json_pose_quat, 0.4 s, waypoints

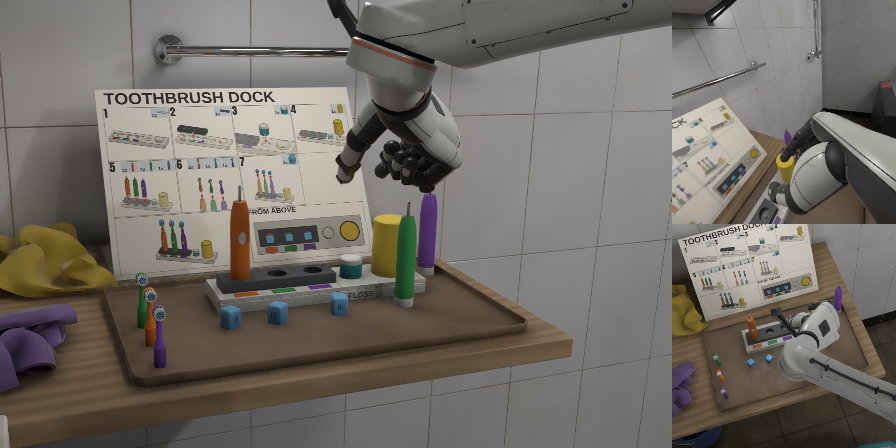R 597 20 993, 71 1 -71, 1 -100 0, 23, tips 21 36 177, 22 98 178, 9 62 105, -14 57 94, -30 55 84. Camera -197 671 1190, 77 -58 -26, -60 -80 3
{"arm": {"position": [0.597, 0.020, 0.993], "rotation": [0.002, -0.923, -0.004, -0.384], "gripper": 0.023, "thumb": [0.021, 0.036, 0.177], "index": [0.022, 0.098, 0.178], "middle": [0.009, 0.062, 0.105], "ring": [-0.014, 0.057, 0.094], "little": [-0.030, 0.055, 0.084]}}

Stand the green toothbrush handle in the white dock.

{"arm": {"position": [0.565, -0.008, 0.981], "rotation": [-0.080, -0.906, 0.195, -0.367], "thumb": [0.022, 0.036, 0.177], "index": [0.021, 0.097, 0.178], "ring": [-0.014, 0.057, 0.093], "little": [-0.030, 0.056, 0.084]}}
